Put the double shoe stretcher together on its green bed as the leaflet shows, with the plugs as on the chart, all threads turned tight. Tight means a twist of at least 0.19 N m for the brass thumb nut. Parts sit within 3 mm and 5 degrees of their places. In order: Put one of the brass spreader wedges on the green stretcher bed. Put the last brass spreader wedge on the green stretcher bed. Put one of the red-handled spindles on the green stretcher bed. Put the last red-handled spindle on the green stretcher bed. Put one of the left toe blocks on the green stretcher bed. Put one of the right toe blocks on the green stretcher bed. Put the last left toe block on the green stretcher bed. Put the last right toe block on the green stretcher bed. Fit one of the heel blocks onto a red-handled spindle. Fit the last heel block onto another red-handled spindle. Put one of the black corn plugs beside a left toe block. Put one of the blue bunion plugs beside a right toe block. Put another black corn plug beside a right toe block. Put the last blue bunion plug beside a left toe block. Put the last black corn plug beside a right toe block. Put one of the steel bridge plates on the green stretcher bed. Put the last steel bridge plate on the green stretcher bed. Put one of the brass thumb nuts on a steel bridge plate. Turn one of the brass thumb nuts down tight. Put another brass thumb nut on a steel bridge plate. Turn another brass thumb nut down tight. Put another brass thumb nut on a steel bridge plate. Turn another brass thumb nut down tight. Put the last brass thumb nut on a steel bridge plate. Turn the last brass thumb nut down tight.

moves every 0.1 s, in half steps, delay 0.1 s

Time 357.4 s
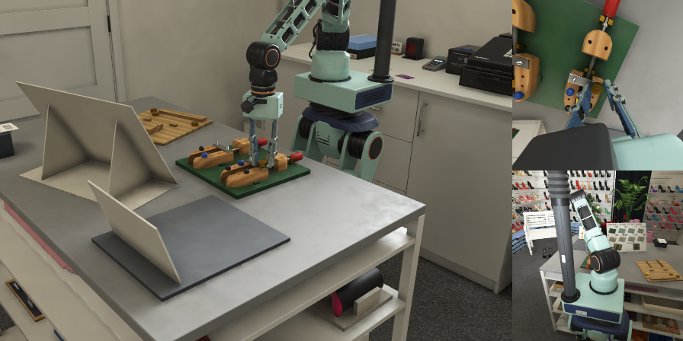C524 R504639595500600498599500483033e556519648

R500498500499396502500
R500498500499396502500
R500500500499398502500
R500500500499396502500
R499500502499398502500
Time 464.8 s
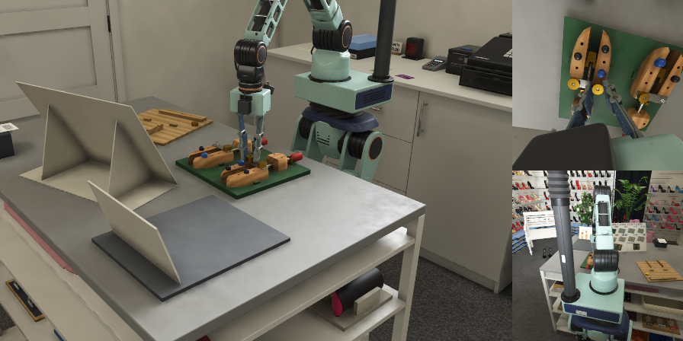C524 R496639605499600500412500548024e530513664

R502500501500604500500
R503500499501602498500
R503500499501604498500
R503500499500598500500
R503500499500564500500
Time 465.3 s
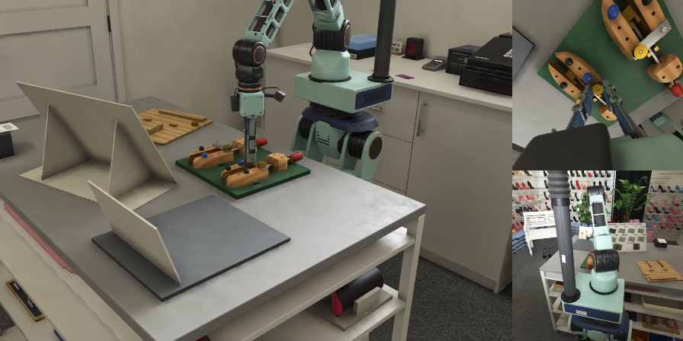C524 R496639605500600499491501600024e538513659

R503500499500522500510
R503500499500504500508
hold
hold
R498500499500494500500
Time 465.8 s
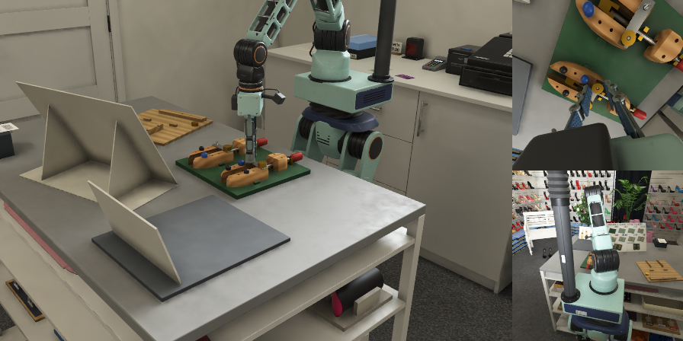C524 R496639605500600499510501599032e540513658

R500500500500460500500
R500500500500420500500
R500500500500400500500
R500500500500396500500
R500500500500396500500
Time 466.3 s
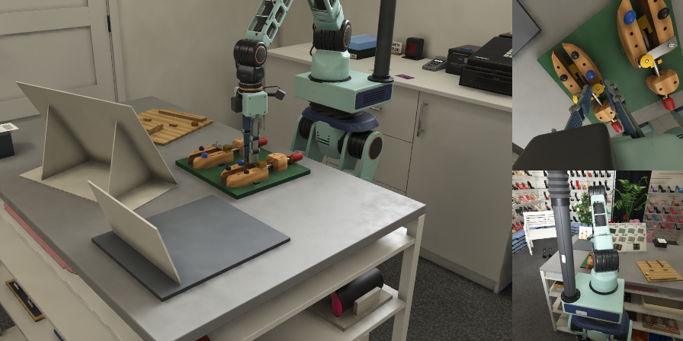C524 R496639605500600500452500588032e536513660

R500498500498396499500
R500498500498398499500
R499500502500402500500
R500500500500436500500
hold
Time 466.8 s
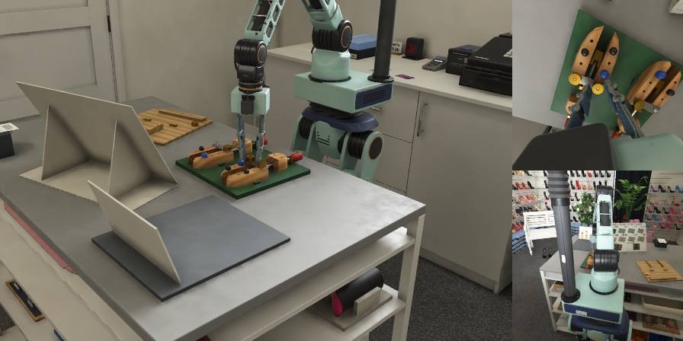C524 R496639605500600500402500520032e528513665

R500500500500496500500
R500500500500500500481
hold
hold
hold
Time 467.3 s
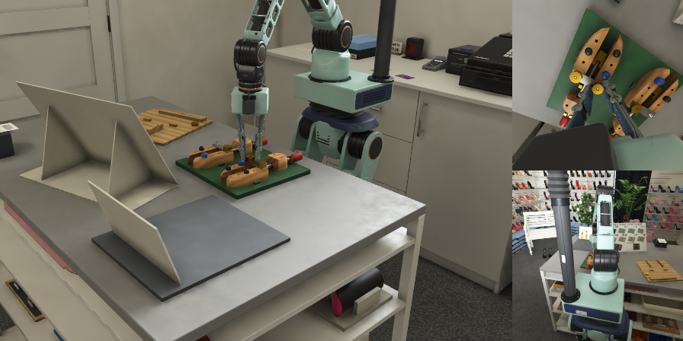C524 R496639605500600500400500509025e528513665

R500500500500504500500
R500500500500540500500
R500502500500580500500
R502502501500600500500
R502502501500604500500
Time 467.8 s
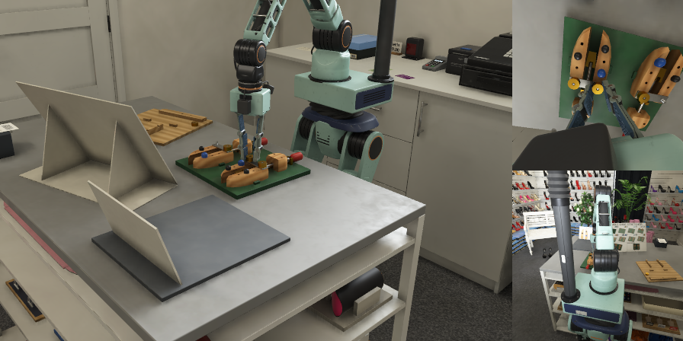C524 R496639605500600499412500547024e530513664

R503502499503604499500
R503502499503602499500
R503502499500604500500
R503502499500600500500
R503502499502566501500
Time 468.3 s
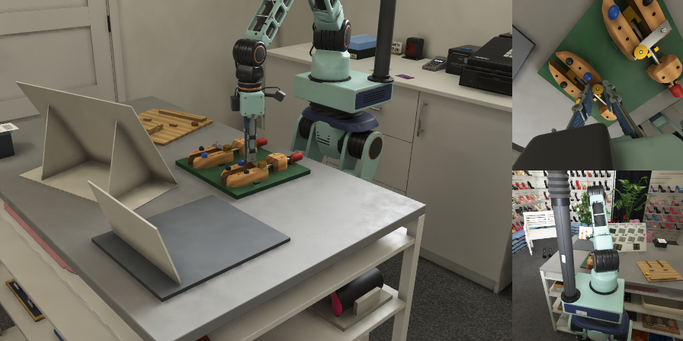C524 R496639605500600499490501599024e537513660

R503502499500524500510
R503502499500504500508
hold
hold
R498500499501494498500
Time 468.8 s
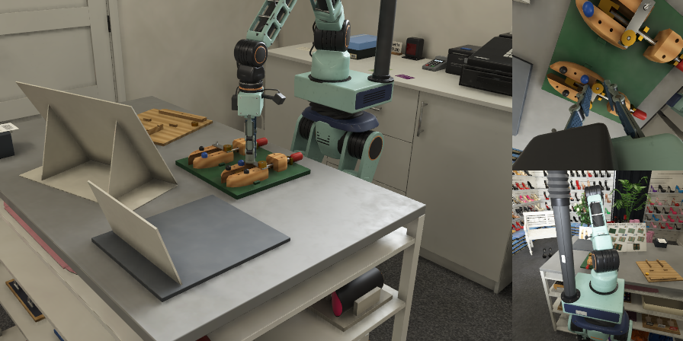C524 R496639605500600499510501599032e540513658

R498500499500460500500
R500500500500420500500
R502498501500400500500
R500498500500398500500
R500500500498398499500
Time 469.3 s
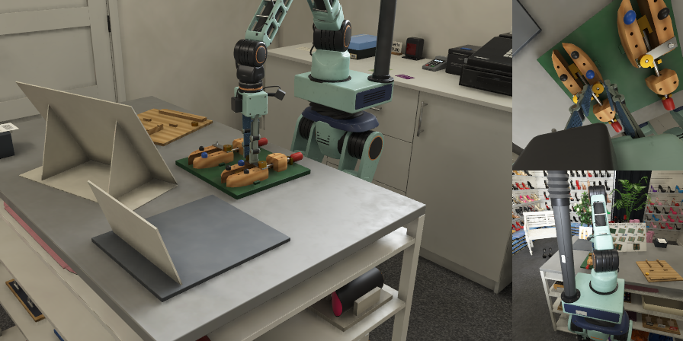C524 R496639605500600500452500588032e536513660

R498500499498398499500
R499500502500396500500
R500500500500402500500
R500500500500436500500
hold
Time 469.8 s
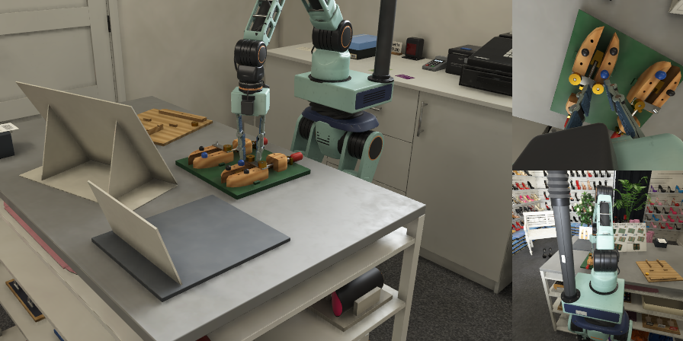C524 R496639605500600500401500514032e528513665

hold
R500500500500500500481
hold
hold
hold
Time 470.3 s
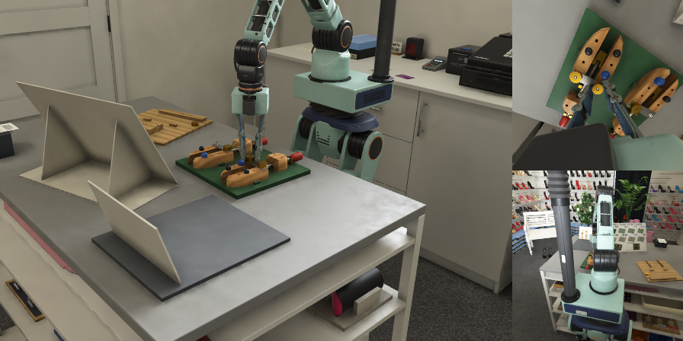C524 R496639605500600500400500509025e527513665

hold
hold
R500500500498506499500
R500500500500540500500
R500500500500580500500
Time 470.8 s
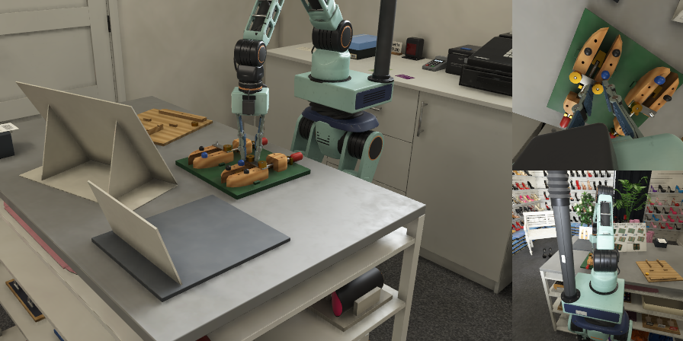C524 R496639605500600500401500511024e527513666

R500500500500600500500
R500500500500602500500
R503500499500604500500
R503500499501604498500
R503500499501602498500
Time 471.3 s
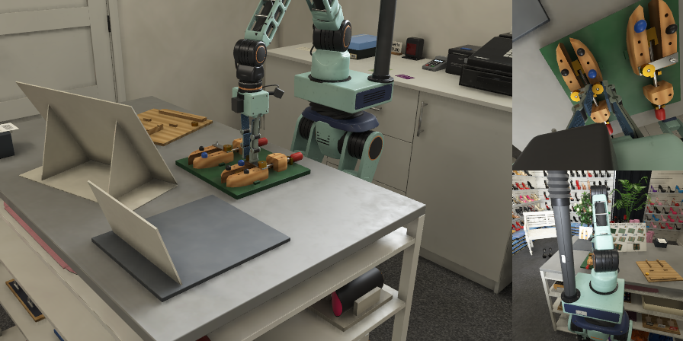C524 R496639605500600499453500588024e534512662

R503500499502600501500
R503500499502564501500
R503500499500524500500
hold
hold
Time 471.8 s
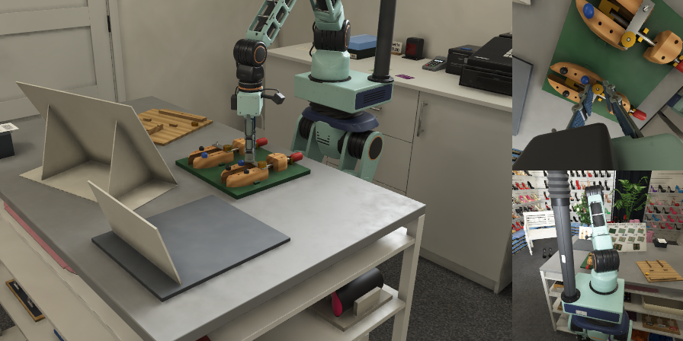C524 R496639605499600499510501599024e540513658

R503500499501498498510
R503500499501498498508
hold
hold
R498500499500480500500
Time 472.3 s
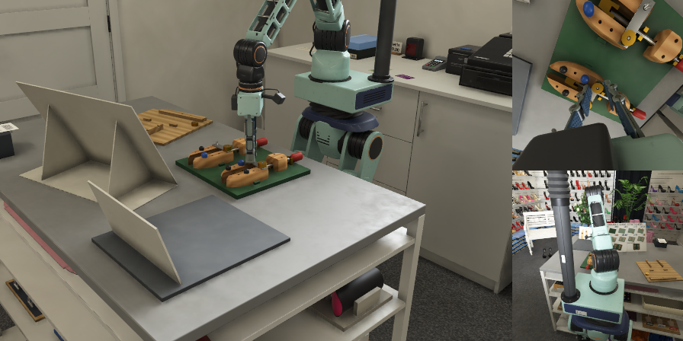C524 R496639605500600500510500600032e540513658

R498500499500438500500
R500500500499408502500
R499500502497398501500
R499500502498398499500
R498500499500396500500
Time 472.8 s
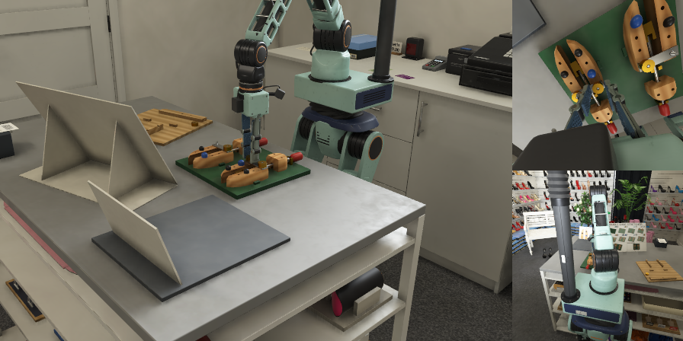C524 R496639605500600499452500588032e535513661

R500500500500398500500
R500500500500398500500e478500512
R500498500500416500500
R501500498500456500500
hold
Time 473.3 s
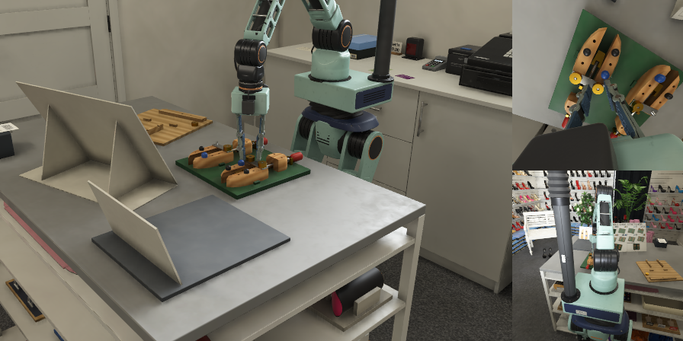C524 R496639605499600500401500511032e528512665

R500500500
R500500500500500500481
hold
hold
hold
hold
